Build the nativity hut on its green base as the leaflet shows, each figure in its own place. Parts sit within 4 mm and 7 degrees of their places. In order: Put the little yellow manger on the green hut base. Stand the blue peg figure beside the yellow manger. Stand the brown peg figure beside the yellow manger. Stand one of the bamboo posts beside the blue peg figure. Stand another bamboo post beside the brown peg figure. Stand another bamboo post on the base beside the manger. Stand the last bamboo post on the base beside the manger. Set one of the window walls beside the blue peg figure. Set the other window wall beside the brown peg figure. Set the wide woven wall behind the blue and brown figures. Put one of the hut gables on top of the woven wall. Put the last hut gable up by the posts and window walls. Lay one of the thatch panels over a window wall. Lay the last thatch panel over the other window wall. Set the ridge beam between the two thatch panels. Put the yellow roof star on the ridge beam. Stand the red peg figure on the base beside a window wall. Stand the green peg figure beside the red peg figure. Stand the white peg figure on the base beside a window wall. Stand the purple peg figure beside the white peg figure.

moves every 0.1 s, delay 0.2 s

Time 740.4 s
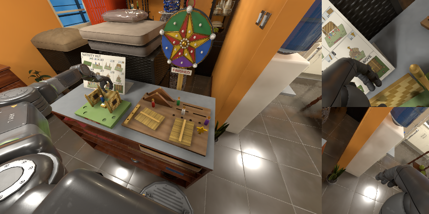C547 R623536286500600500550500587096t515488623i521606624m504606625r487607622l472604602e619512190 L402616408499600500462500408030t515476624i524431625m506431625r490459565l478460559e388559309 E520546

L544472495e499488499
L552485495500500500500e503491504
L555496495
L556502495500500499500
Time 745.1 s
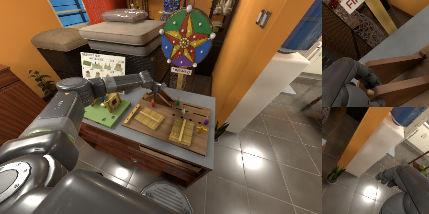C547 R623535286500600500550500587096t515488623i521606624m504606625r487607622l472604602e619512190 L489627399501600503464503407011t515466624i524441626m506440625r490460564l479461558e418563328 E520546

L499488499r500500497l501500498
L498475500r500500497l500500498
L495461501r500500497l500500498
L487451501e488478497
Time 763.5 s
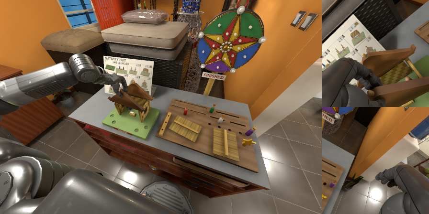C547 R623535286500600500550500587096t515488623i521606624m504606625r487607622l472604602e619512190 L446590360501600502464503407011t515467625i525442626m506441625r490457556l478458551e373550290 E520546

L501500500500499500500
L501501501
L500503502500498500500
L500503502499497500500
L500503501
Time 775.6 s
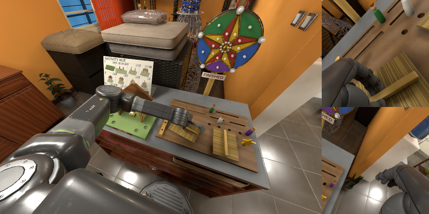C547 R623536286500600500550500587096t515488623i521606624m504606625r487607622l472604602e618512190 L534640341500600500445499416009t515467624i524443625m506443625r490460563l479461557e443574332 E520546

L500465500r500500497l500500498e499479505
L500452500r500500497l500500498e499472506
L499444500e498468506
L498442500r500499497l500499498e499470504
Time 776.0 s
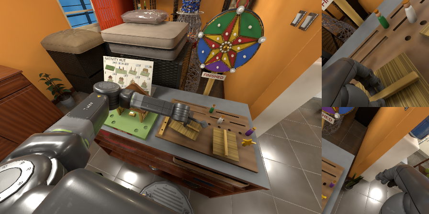C547 R623536286500600500550500587096t515488623i521606624m504606625r487607622l472604602e618512190 L534627341500600500445500416009t515467624i524443626m506443625r490460560l479460554e443567333 E520546

L494442502499498500500e495467503
L490442503499496500500
L484445506498494501500r499499499l500499499
L478448508497492502500
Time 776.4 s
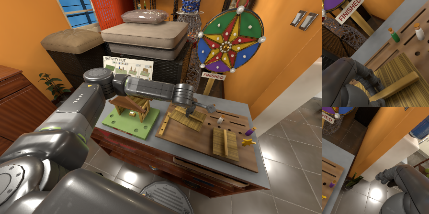C547 R623535286500600500550500587096t515488623i521606624m504606625r487607622l472604602e618512190 L532604341500600499448499415009t515467624i525443626m506443625r490459557l479459552e440553334 E520546

L469453513496488503500
L463459515495486503500t503480493r500499499l500500499
Re500500500 L457467517494484502500e474481494
L455475518493483502500
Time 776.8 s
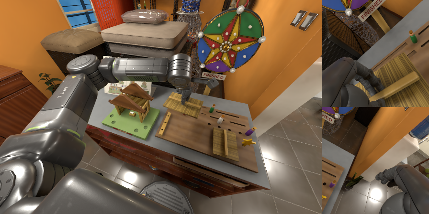C547 R623535286500600500550500587096t515488623i521606624m504606625r487607622l472604602e618512190 L521585346497600494462493408009t515467624i525443626m506443625r490458556l478458551e433544333 E520546

L453481519493482502500
L453487519493482502500
L453491519493482501500
L453492519493482501500
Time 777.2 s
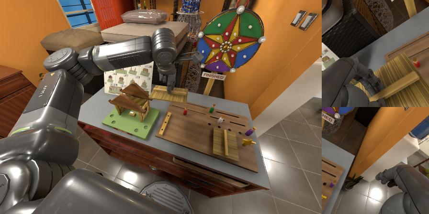C547 R623535286500600500550500587096t515488623i521606624m504606625r487607622l472604602e618512190 L502576353498599483486483402009t515467624i525443626m506443625r490457556l478459551e422540330 E520546

L452493519493482500500e474497489
L452493520493482500500
L452494519493482499500
L452494519493482499500
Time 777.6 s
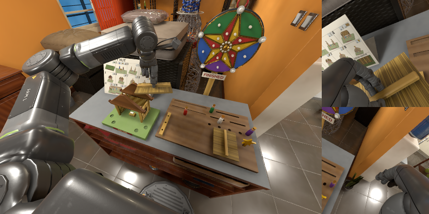C547 R623535286500600500550500587096t515488623i521606624m504606625r487607622l472604602e618512190 L483574360503596473511473404009t515467624i525443626m506443625r490457556l478459551e411540326 E520546

L452494519493482499500
L452493518494482498500
L452493518494482497500
L451493518494482497500e485499490
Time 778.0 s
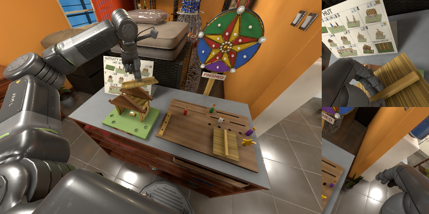C547 R623535286500600500550500587096t515488623i521606624m504606625r487607622l472604602e619512190 L464571368514593466534463413009t515467624i525443626m506443625r490457556l478459551e403541321 E520546

L452494518494482497500e488496491
L452494518494482497500
L453495518494482496500
L453494517495482496500
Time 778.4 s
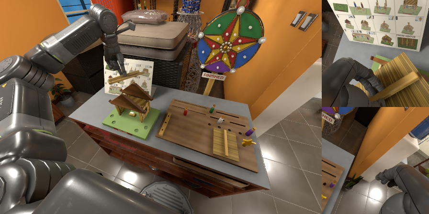C547 R623535286500600500550500587096t515488623i521606624m504606625r487607622l472604602e619512190 L445569375528589463553454429009t515467624i525443626m506443625r490457556l478459551e398540318 E520546

L455497516496482496500
L457500515496482495500
L461506513496482495500
L467512511496482495500
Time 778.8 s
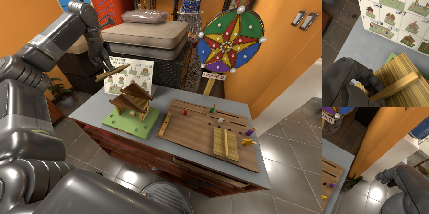C547 R623535286500600500550500587096t515488623i521606624m504606625r487607622l472604602e619512190 L427568382543584466565445447009t515467624i525443626m506443625r490457556l478459551e396541316 E520546

L479524507497483495500
L492533502498485495500
L504538497498489496500e488515492
L514536494499494498500e489512491
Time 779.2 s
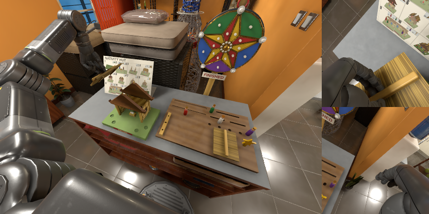C547 R623535286500600500550500587096t515488623i521606624m504606625r487607622l472604602e619512190 L418577386556578474571438467009t515467624i525443626m506443625r490457556l478459551e394545315 E520546

L520533492500497499500
L522531491
L519524492
L514517494
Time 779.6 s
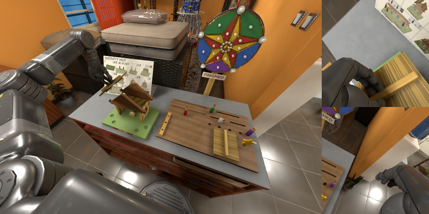C547 R623535286500600500550500587096t515488623i521606624m504606625r487607622l472604602e619512190 L425591383560577477571436472009t515467624i525443626m506443625r490457556l478459551e390550312 E520546

L508508497
hold
hold
Li497512496
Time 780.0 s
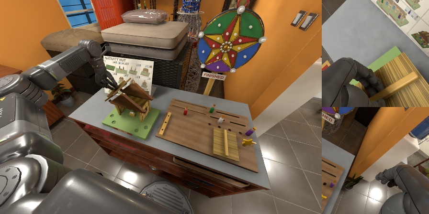C547 R623535286500600500550500587096t515488623i521606624m504606625r487607622l472604602e619512190 L429596381560577477571436472009t515467624i525443626m506443625r490457556l478459551e390551312 E520546

hold
hold
hold
L501499500
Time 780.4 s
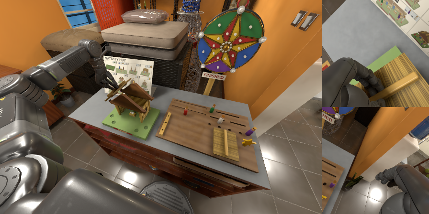C547 R623535286500600500550500587096t515488623i521606624m504606625r487607622l472604602e619512190 L429596382560577477571436472009t515467624i524443626m506443625r490457556l478459551e390551312 E520546

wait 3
L501499499500499500500
L503499499500498501500
L503499499500498502500
L504498499500498502500
L503499499
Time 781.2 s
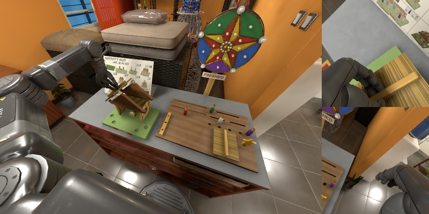C547 R623535286500600500550500587096t515488623i521606624m504606625r487607622l472604602e619512190 L430596381559578478573437473009t515467624i524443626m506443625r490457556l478459551e390551312 E520546

L504501498500499501500
L503503498
L503503498
L502503499
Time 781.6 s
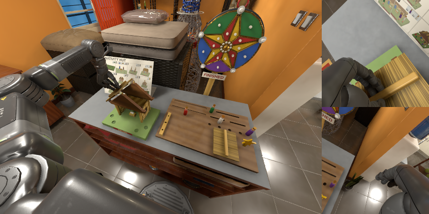C547 R623535286500600500550500587096t515488623i521606624m504606625r487607622l472604602e619512190 L431597381558578479574438474009t515467624i524443626m506443625r490457556l478459551e390551312 E520546

L502503499
L502502500
L501502500
L501502499
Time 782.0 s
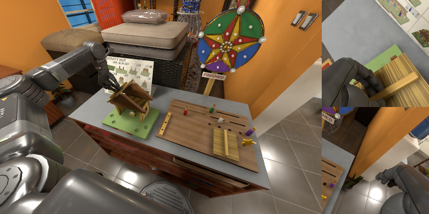C547 R623535286500600500550500587096t515488623i521606624m504606625r487607622l472604602e619512190 L432598381558578479574438474009t515467624i524443626m506443625r490457556l478459551e390552312 E520546

L500502499
L500501500
L500501500
L500501500
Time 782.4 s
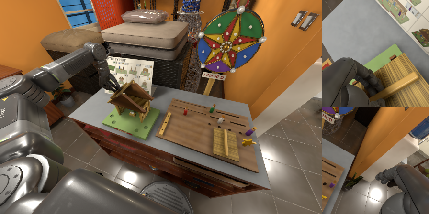C547 R623535286500600500550500587096t515488623i521606624m504606625r487607622l472604602e619512190 L432599381558578479574438474009t515467624i524443626m506443625r490457556l478459551e390552312 E520546

L500501499
Lt504480493i497513495
hold
hold
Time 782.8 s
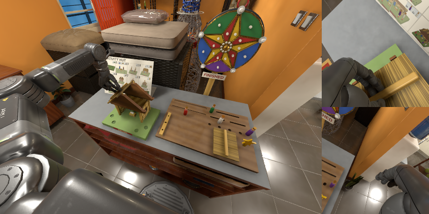C547 R623535286500600500550500587096t515488623i521606624m504606625r487607622l472604602e619512190 L432600380558578479574438474009t515467624i524444626m506443625r490457556l478459551e390552312 E520546

hold
Lt502490497i498506497m500504498
Lt500499500i501500500m500501500
Lt500501500i500499500m500499500
Lt500501500i500499500m500498500
Lt500502500i499498500m500498500
Lt500502500i500497500m500497500
Lt500509500i500490500m500492500r500500503l500501503
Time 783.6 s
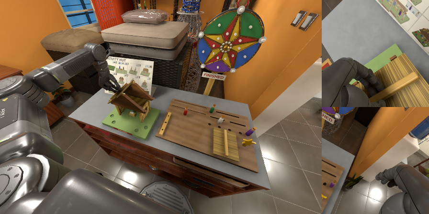C547 R623535286500600500550500587096t515488623i521606624m504606625r487607622l472604602e619512190 L432600380558578479574438474013t515469624i524441626m506440625r490457556l478459551e390552312 E520546

L501500500t500511500i500490500m500491500r500501504
Lt500510500r500502507l501502506
Lt500507499i500497499
Li500500499r500500503l500500503
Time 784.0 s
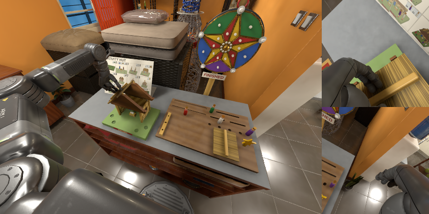C547 R623535286500600500550500587096t515488623i521606624m504606625r487607622l472604602e619512190 L432600380558578479574438474033t515479624i524431626m506431625r490459560l478460555e390552312 E520546

Lt500501500r500500502l500500502
L498497501r500500502
L495492502t500498500
L490483504t500496500r500500502l501500501
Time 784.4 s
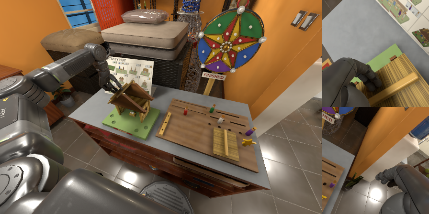C547 R623535286500600500550500587096t515488623i521606624m504606625r487607622l472604602e619512190 L432600381558578479574438474036t515482624i524431625m506431626r490459564l478461558e390552312 E520546

L485474505t500495500
L484466506
L486462505t500497500
L491465503
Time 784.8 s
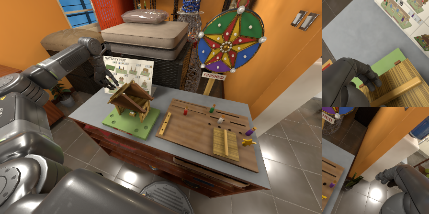C547 R623535286500600500550500587096t515488623i521606624m504606625r487607622l472604602e619512190 L426590383558578479574438474031t515477624i524431625m506431626r490459566l479461559e391550313 E520546

Re500500500 L496474501e503488502
L499485500
L500494500
hold
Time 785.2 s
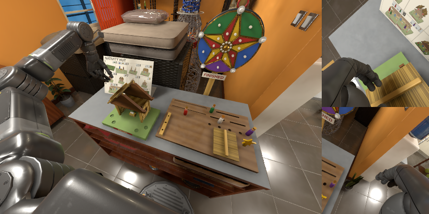C547 R623535286500600500550500587096t515488623i521606624m504606625r487607622l472604602e619512190 L424580384558578479574438474030t515476624i524431625m506431626r490459566l479461559e392545314 E520546

hold
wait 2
B499494504
B498483510
B497470518
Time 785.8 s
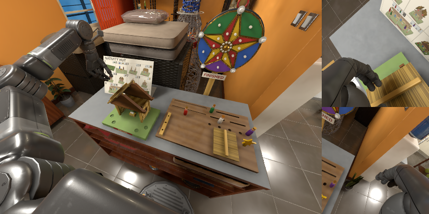C547 R623535286500600500550500587096t515488623i521606624m504606625r487607622l472604602e620512190 L424579384558578479574438474030t515476624i524431625m506431626r490459566l479461559e393545313 E520546

B495459525
B494450530
B494443534
B494440537
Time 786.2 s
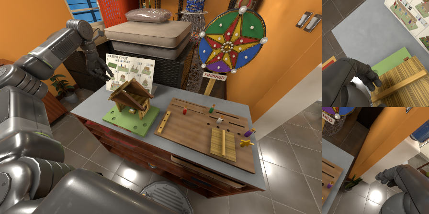C547 R625535285500600500550500587096t515488623i521606624m504606625r487607622l472604602e624513189 L425580383558578479574438474030t515476624i524431625m506431626r490459566l479461559e395545310 E520546

B494439538
B494440537
B495443534
B495451530
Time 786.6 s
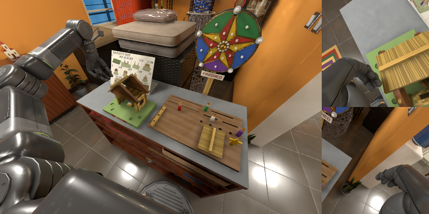C547 R623535286500600500550500587096t515488623i521606624m504606625r487607622l472604602e622512190 L424579384558578479574438474030t515476624i524431625m506431626r490459566l479461559e394545311 E520546

B495459525
B496470519
B498482511
hold
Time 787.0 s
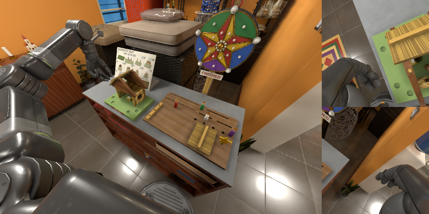C547 R623536286500600500550500587096t515488623i521606624m504606625r487607622l472604602e619512191 L423579384558579479574438474030t515476624i524431625m506431626r490459566l479461559e391545313 E520546

hold
hold
hold
hold
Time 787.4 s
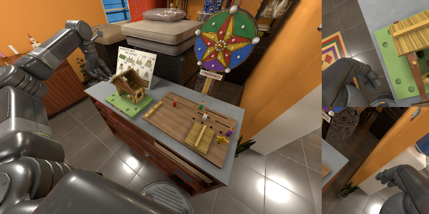C547 R623535286500600500550500587096t515488623i521606624m504606625r487607622l472604602e618511190 L423580384558578479574438475030t515476624i524431625m506431626r490459566l479461559e392545314 E520546

hold
hold
hold
hold
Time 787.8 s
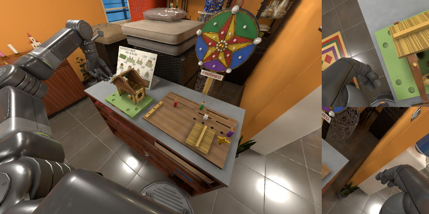C547 R623535286500600500550500587096t515488623i521606624m504606625r487607622l472604602e619512190 L424579384558578479574438474030t515476624i524431625m506431626r490459566l479461559e392545314 E520546

L506502497500500501500
L516504493501501502500
L530508487502502504500
L541512482502502505500
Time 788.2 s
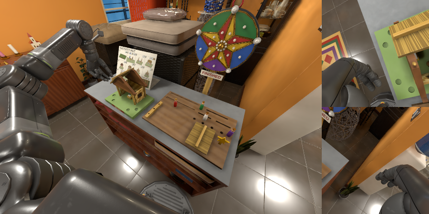C547 R623535286500600500550500587096t515488623i521606624m504606625r487607622l472604602e619512190 L426580383558579479575439474030t515476624i524431625m506431626r490459566l479461559e392546313 E520546

L547515479502502506500
L549515479502503506500
L550515479502503507500e512501510
L550515478502503507500e515500512
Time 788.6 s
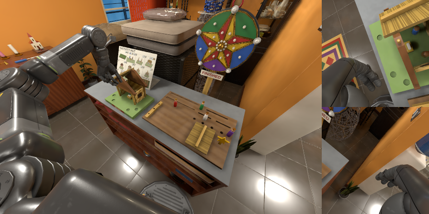C547 R623535286500600500550500587096t515488623i521606624m504606625r487607622l472604602e619512190 L442586376551584480578446470030t515476624i524431625m506431626r490459566l479461559e393548315 E520546

L550516478503503506500e520501515
L549516479503503506500e524504517
L550515478503503506500e530501519
L549516478502503506500
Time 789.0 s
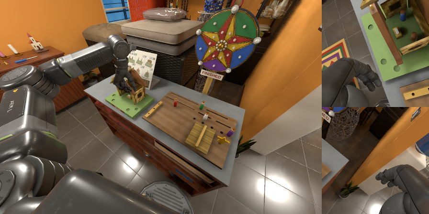C547 R623535286500600500550500587096t515488623i521606624m504606625r487607622l472604602e619512190 L462592367542589482582454464030t515476624i524431625m506431626r490459566l479461559e401548321 E520546

L549515478503503506500e538497519
L549517478503503506500e541495518
L550515478503503506500e547490517
L549515478503503506500e552491515
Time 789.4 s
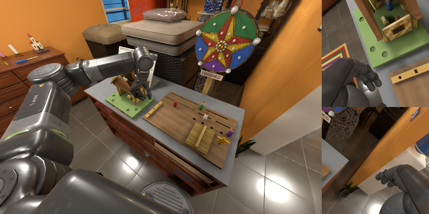C547 R623536286500600500550500587096t515488623i521606624m504606625r487607622l472604602e619512190 L482600358532593484584464459030t515476624i524431625m506431626r490459566l479461559e417548329 E520546

L549515478503503506500e555496512
L549516478503503506500e557494508
L548515478503502506500e560493504
L548517478504502506500e561498499
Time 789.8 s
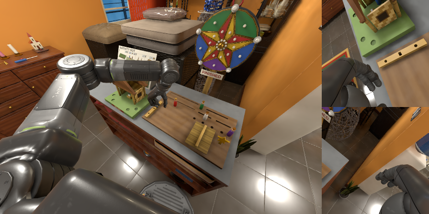C547 R623535286500600500550500587096t515488623i521606624m504606625r487607622l472604602e618511190 L502606349523596487585473454030t515476624i524431625m506431626r490459566l479461559e439545334 E520546

L549517477504503506500e562501495
L549513478504503505500e563496489
L547518478503503506500e562505485
L549514478504503505500e559515481
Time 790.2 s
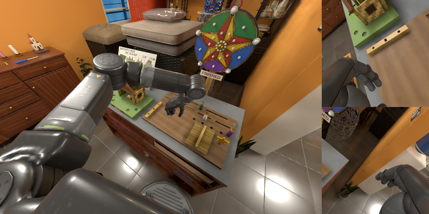C547 R623535286500600500550500587096t515488623i521606624m504606625r487607622l472604602e618512190 L522613340514599492585484450030t515476624i524431625m506431626r490459566l479461559e464544332 E520546

L548517477504503505500e558531477
L548515478504503505500e553539472
L544520479504503505500e549542467
L537523482503502504500e541536466
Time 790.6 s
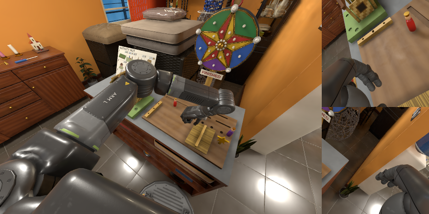C547 R623535286500600500550500587096t515488623i521606624m504606625r487607622l472604602e618511190 L542620332505600496584493446030t515476624i524431625m506431626r490459566l479461559e488554323 E520546

L522521489502501502500e526524475
L508519496e512520486
L499511501
hold
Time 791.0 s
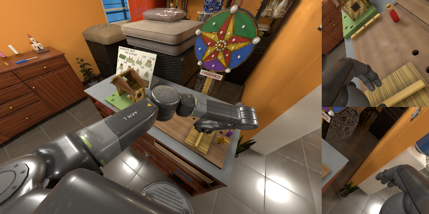C547 R623535286500600500550500587096t515488623i521606624m504606625r487607622l472604602e617511190 L554629326500600500583500444030t515476624i524431625m506431626r490459566l479461559e499566313 E520546

hold
hold
hold
hold
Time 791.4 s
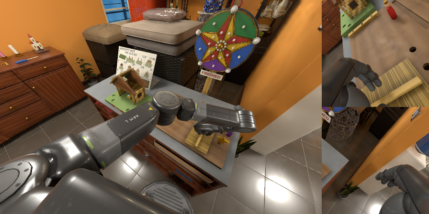C547 R623535286500600500550500587096t515488623i521606624m504606625r487607622l472604602e618511190 L555631326500600500583500444030t515476624i524431625m506431626r490459566l479461559e499567313 E520546

hold
L497499500
hold
hold
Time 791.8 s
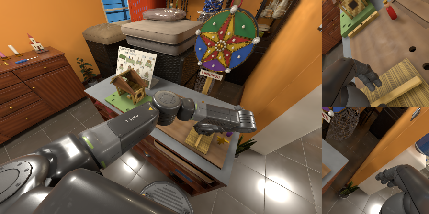C547 R623535286500600500550500587096t515488623i521606624m504606625r487607622l472604602e617511190 L554631326500600500583500444030t515476624i524431625m506431626r490459566l479461559e499567313 E520546

hold
L499503500501501500500
L500508500e503510495
L500514499e503516493
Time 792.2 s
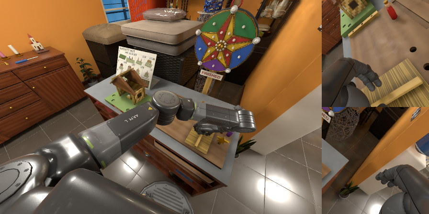C547 R623535286500600500550500587096t515488623i521606624m504606625r487607622l472604602e618511190 L554632326500600500583500444030t515476624i524431625m506431626r490459566l479461559e499567313 E520546

L499517499e503516493
L499515500
L499511500
L498505500
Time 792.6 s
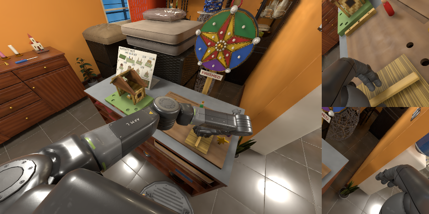C547 R623535286500600500550500587096t515488623i521606624m504606625r487607622l472604602e618511190 L554638326500600500582500443030t515476624i524431625m506431626r490459566l479461559e499573311 E520546

hold
hold
hold
hold
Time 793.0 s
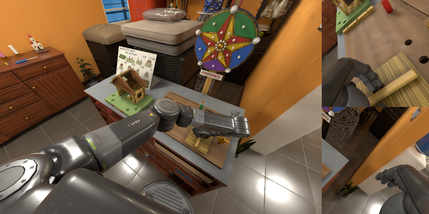C547 R623535286500600500550500587096t515488623i521606624m504606625r487607622l472604602e618511190 L554640326500600501582500443030t515476624i524431625m506431625r490459566l479461559e499574311 E520546

Lt500496500i500504500m500505500
hold
Li500504500m500505500
Lt500497500i500504500m500505500
Lt500497500i500504500m500505500
Lt500497500i500504500m500505500
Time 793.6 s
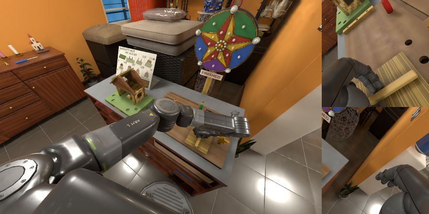C547 R623535286500600500550500587096t515488623i521606624m504606625r487607622l472604602e618511190 L554640326500600501582500443021t515472624i524435625m506436625r490459566l479461559e499574311 E520546

Lt500497500i500504500m500505500
Lt500497500i500504500m500505500
Lt500496500i500504500m500501500
Lt500501500i500505500
